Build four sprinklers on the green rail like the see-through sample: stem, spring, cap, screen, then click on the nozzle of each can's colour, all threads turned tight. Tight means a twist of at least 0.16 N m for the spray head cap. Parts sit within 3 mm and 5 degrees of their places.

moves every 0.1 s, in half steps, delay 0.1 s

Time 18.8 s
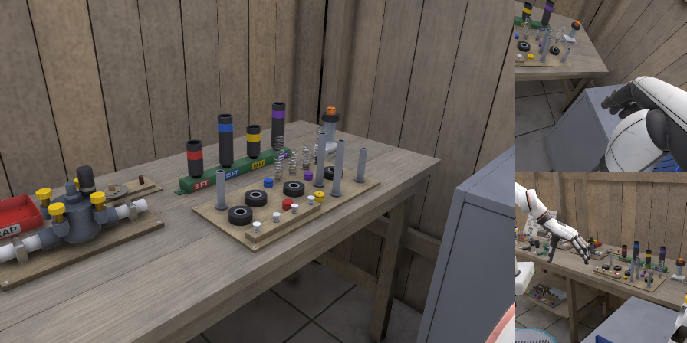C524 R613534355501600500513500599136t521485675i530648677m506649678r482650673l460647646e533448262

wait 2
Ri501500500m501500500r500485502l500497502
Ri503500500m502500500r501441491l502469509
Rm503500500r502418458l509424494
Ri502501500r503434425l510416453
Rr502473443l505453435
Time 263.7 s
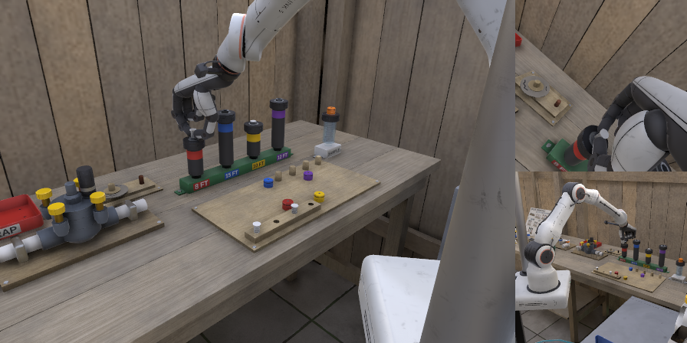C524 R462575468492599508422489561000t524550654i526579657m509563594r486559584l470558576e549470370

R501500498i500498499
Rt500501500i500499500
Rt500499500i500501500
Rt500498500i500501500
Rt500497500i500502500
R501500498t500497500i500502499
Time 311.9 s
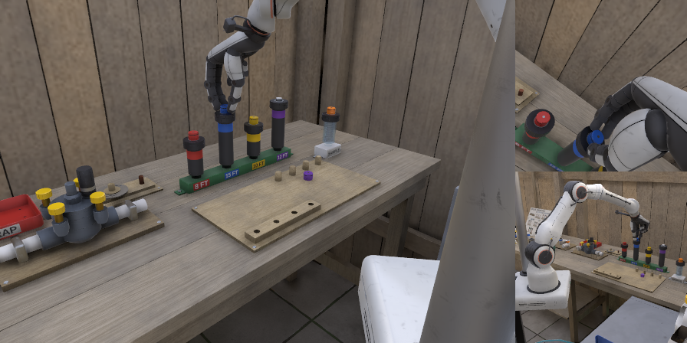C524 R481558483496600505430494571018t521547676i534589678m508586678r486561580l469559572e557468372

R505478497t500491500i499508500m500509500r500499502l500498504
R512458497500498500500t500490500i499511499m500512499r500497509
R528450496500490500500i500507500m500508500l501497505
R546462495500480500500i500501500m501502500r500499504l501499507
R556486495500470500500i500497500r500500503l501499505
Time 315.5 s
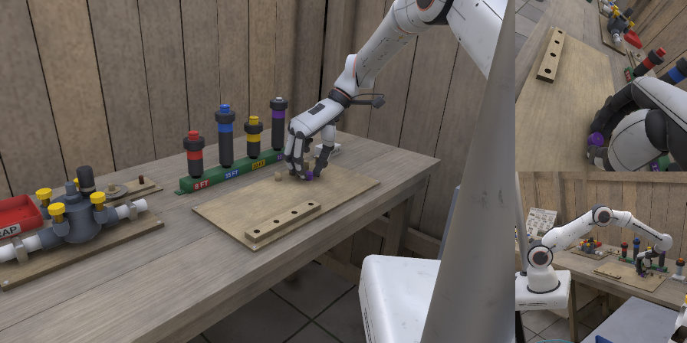C524 R537602477497600500406497466020t521544676i533585678m509586678r486558594l470556585e576495400

Rt500499500i500495500m501500500
Rt500505499i500499499m500499499r500500499
Rt501511497i499498499m500496498r500500496l501501496
R502496500t501512497
R499478502t501509498i499496499r500500496l501501496
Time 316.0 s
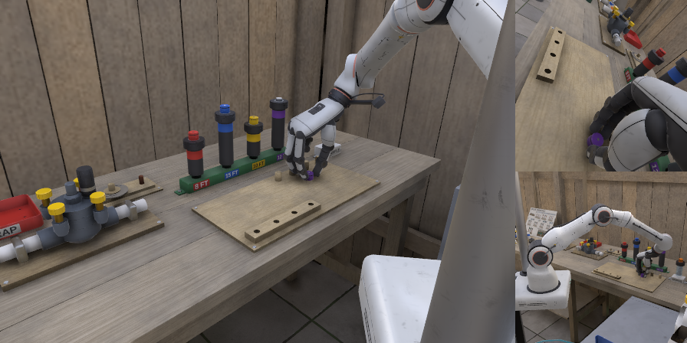C524 R537602477497600500406497466017t521545676i534584678m509584678r486558592l470556583e576495400

R496456509500502500500t501509498i499494498m499494498r500500496l501501497
R489430523500514500500t501510497r500500496l501501497
R484414535500526500500r500501496l500501497
R481406543500534500500t501512497r500501496l500500497
R481416541500536502500t501513497i499494498m500493497r500501496l500501497
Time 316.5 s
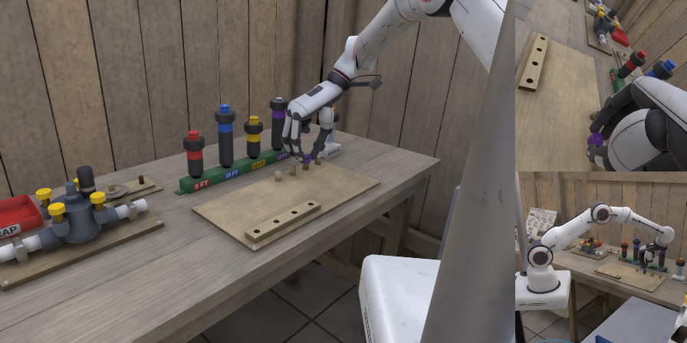C524 R534588482497600500403497476016t522546676i533584678m508584678r486558586l470558577e576491398

R480422544500538502500t501514497i499493498r499501496l500501497
R480424544502540501500l500501497
R480430544502538500500r499502498
R480432544502538501500
R480436546502538501500
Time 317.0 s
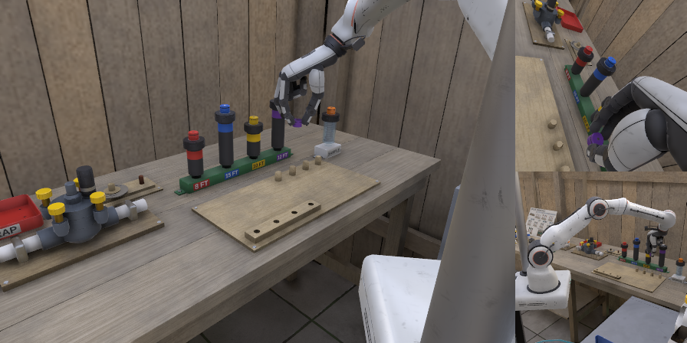C524 R528568494497600500401497511016t522546677i534583678m509584678r486559580l469559573e575486394

R480440546504538501500
R480444546504540499500
R480450544502538500500
R480456544502538501500
R480468544504538499500
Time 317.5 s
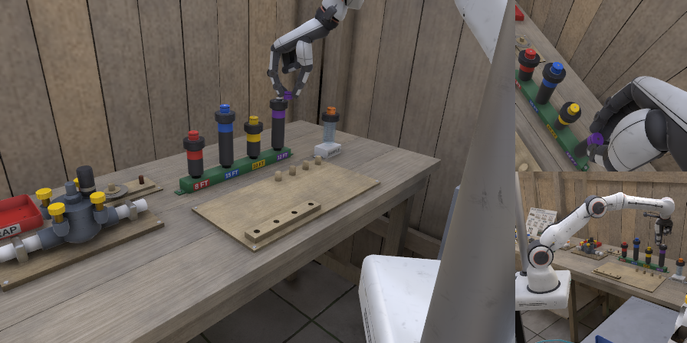C524 R522552507497600501411497545016t522546677i534583678m509584678r485560580l469559572e572485393

R481488541504532499500
R484508537502524501500
R491526525502514501500
R498530511504506499500
R502520500
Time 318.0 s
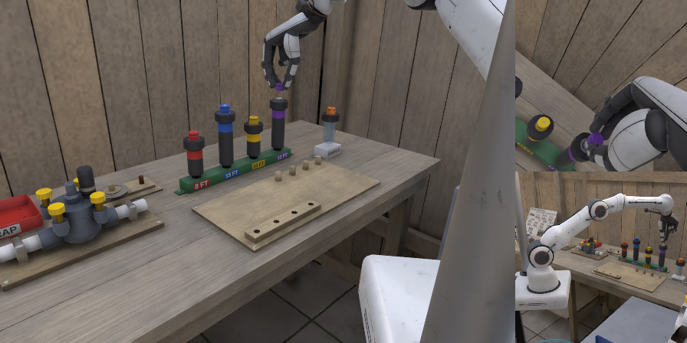C524 R518551517497600502426496567016t522546677i534583678m509584678r485560580l469559572e568490396

hold
R501498498
hold
hold
hold
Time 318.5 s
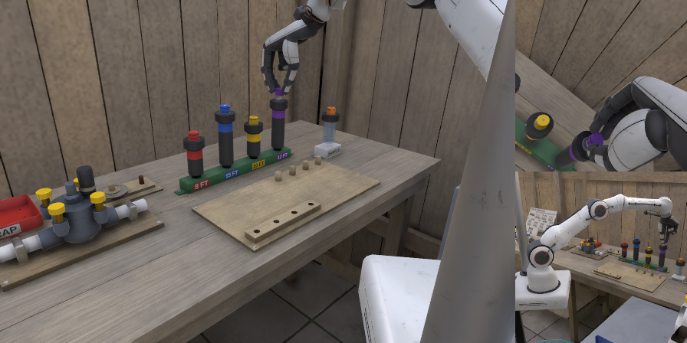C524 R517554517497600503426496567016t522546677i534583678m509584678r485560580l469559572e568489395

hold
R503496497
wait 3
R499506496500500498500t501521493i498490496m500490495
R499514496499500496500t502525491i498488495m500488494
R500518498499500496500t502527490i498487495m499486494r500501499
R501516498i498487496
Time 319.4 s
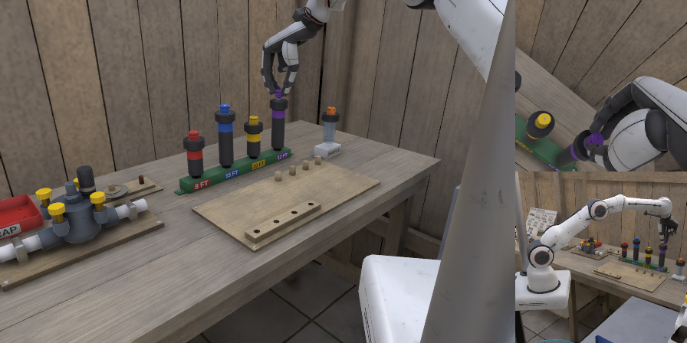C524 R517556517499600503426497567015t522547676i534583677m509584678r485560580l469559572e567490396

R499518496t502526491
R499522496
R499522496
hold
hold
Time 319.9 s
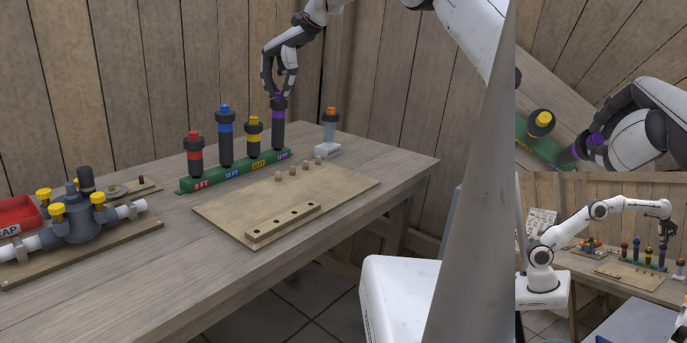C524 R517557517499600504426497567014t521547676i534582678m508584677r486561579l469559572e567490396

R501528496t504538485i496481493m499480491
R503538493t505543481i495479491m499478489
R503544493t505544480
R503548493
R501550494t506543481
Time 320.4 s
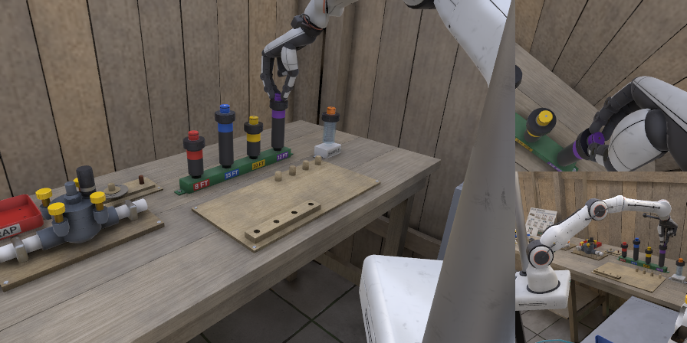C524 R517558517499600505426496567013t521548676i533582677m508583677r486561579l469559572e567489395

hold
hold
R501544496
R501520496498500499500
R503496495501500498500
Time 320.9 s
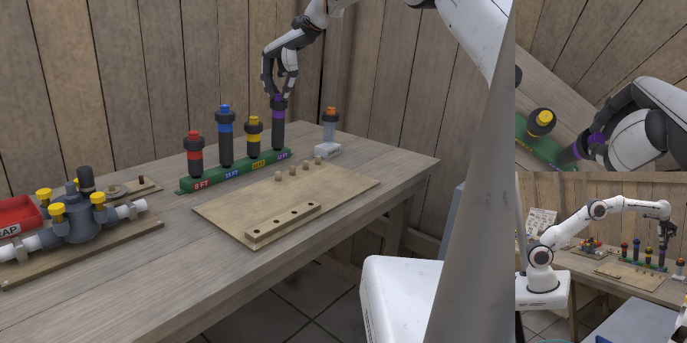C524 R517558517499600505426496567013t521548676i533582677m508583677r486561579l469559572e567489395

R500490492512498497500
R499490488520498497500
R501492487520500497500
R502496489516500498500
R502510491
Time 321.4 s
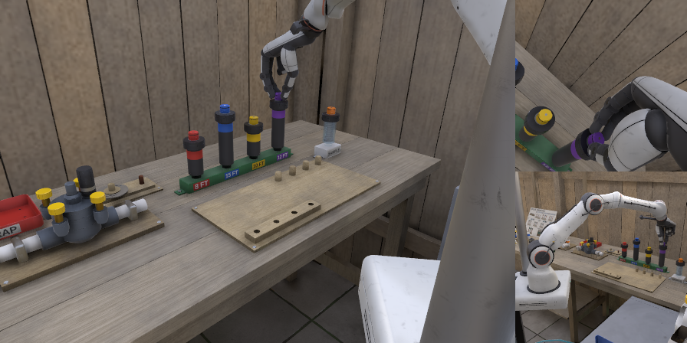C524 R517557516501599515426491566013t521548676i533582677m508584678r486561579l469559572e568481389

R502522491
R503530493
R503538493
R503544495492500500500
R503548497486500501500
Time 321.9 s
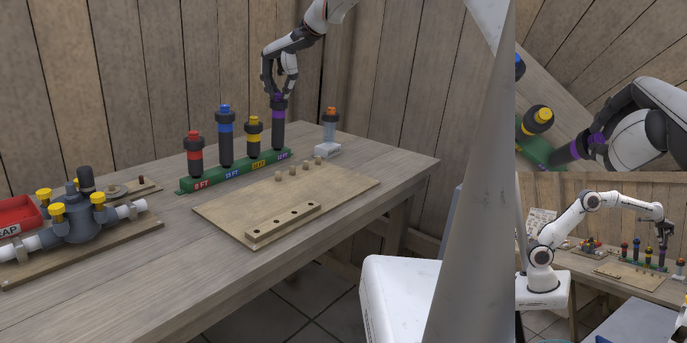C524 R517558516501598520426488566013t520549676i533582677m508584678r486561579l469559572e568479388

R504548501482500500500
R505548503482500500500
R504548499485500499500
hold
hold
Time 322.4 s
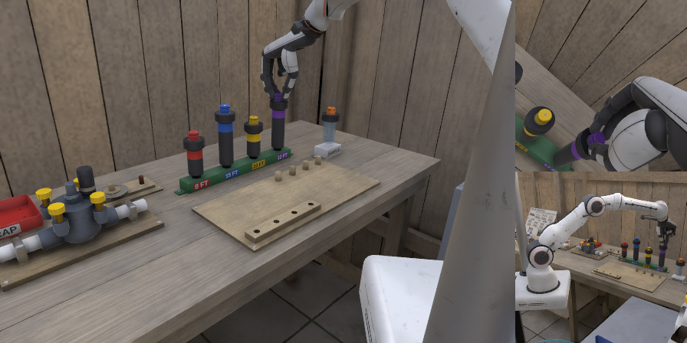C524 R517558517500599510426493567013t520549676i533582677m508584677r486561579l469559572e567485392

R503520493t505533487i497484494m500483492
R503496495t501512497i499494498m500494498
R503494497t500499500i500501500m500501500
R503494495i500501500
Rt500499500i500501500m500501500
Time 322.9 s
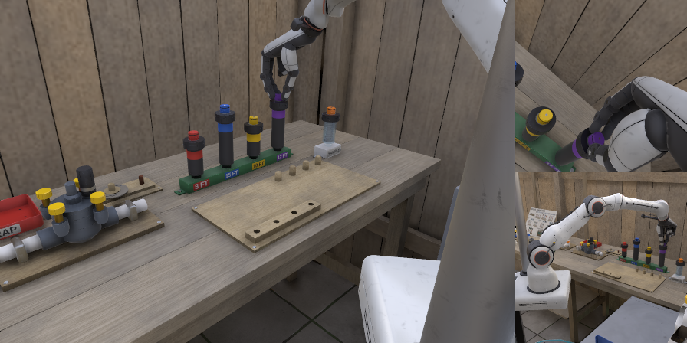C524 R517558517501600508426495567017t520546676i534584678m507586678r486561579l469559572e567485392

R503492497t500498500i499501500m500501500
R509482496t500495500i499505500m500505500r500499502l500499502
R518466496498500500500t501490500i500513500m501512499
R534446494496500501500t501486500i500519499m501518498r500497508l501498507
R546436493494500501500t501484501i500519500m501517500r500498506l501498505
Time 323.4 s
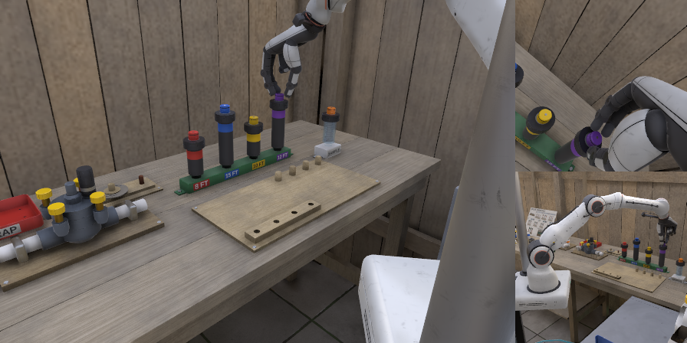C524 R519554516501600507426495567030t520541676i533592678m508593678r486560581l469558574e568484392

R550436494492500502500t500484500i500515500m501514500l501497505
R548446493492500500500m500507501r500500503l501498504
R537464493494500499500t500495500i500503500
R525478494496500499500r500500503l501500503
R513490495r500500503
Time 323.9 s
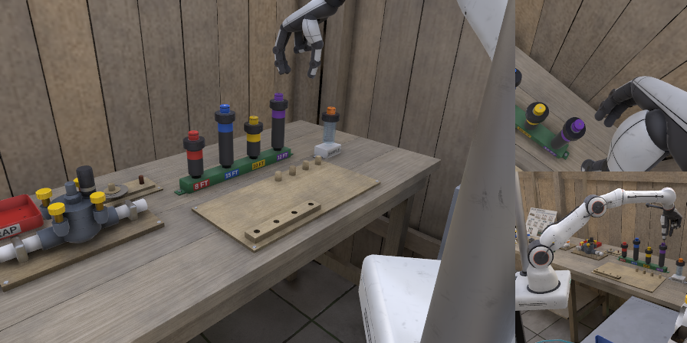C524 R530540515500600502426498567071t521520676i533613678m509613678r486558589l470554582e573484392

R505496497498500500500r500500503l500501502
hold
Rr500499502
hold
hold
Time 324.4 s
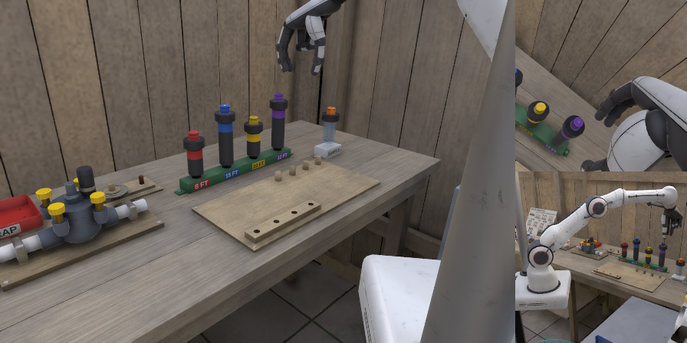C524 R532539514500600501426499567072t521520677i533613678m508613678r486557593l470555584e574485393

hold
hold
hold
hold
hold
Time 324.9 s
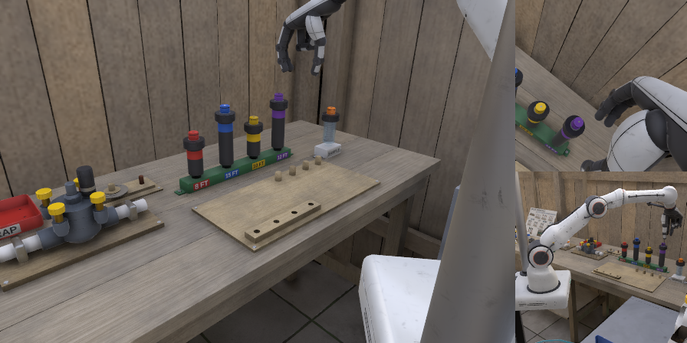C524 R532539514500600501426499567072t521520677i533613678m508613678r486557594l470555585e574485393

hold
hold
hold
hold
hold
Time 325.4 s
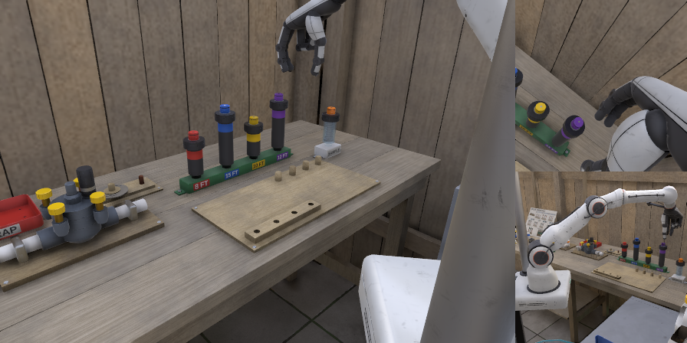C524 R532539514500600501426499567072t521520677i533613678m508613678r486557594l470555585e574485393

done
